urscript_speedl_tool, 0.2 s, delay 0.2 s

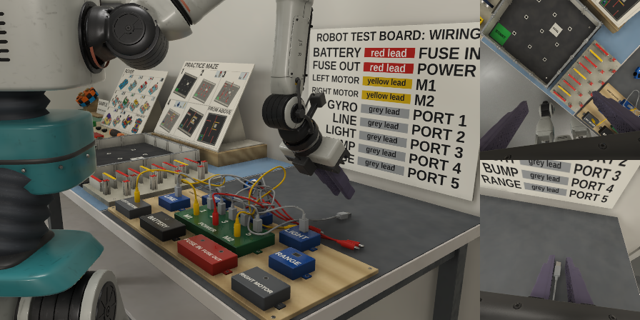R 216 296 893, 54 71 45, 64 0 -77, 21. L -353 33 1165, 0 100 0, 100 0 -4, 128. Base. Camera 364, 0 25 97, 100 0 0

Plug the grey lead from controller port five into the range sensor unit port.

speedl(in_tool([-0.065, 0.000, 0.071, 0.00, 0.00, 0.00]), a=5) # right
rq_move(213) # right
speedl(in_tool([0.000, 0.000, 0.000, 0.00, 0.00, 0.00]), a=5) # left
rq_move(0) # left
set_base([0.000, 0.000, 0.00])
